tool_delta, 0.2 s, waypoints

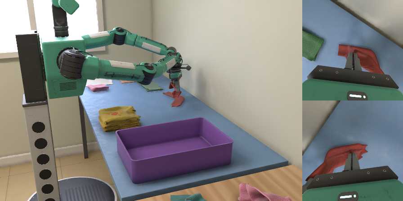R 165 642 1963, 12 99 -5, -31 -1 -95, 2. L 148 639 2144, 10 99 8, 62 0 -78, 3. Base. Camera 740, -1 34 94, 100 2 0

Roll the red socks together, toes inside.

R502497510500500500498 L509505512501501500497 B500500500
